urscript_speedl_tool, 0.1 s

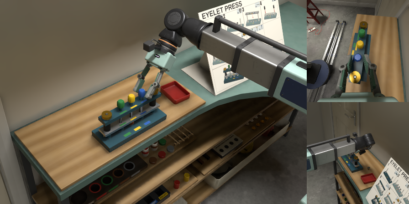R 19 702 847, -41 73 -55, -80 0 60, 32. Camera 842, 5 66 75, 100 -7 0

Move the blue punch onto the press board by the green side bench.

speedl(in_tool([0.000, 0.000, 0.000, 0.00, 0.00, 0.00]), a=5)
rq_move(169)
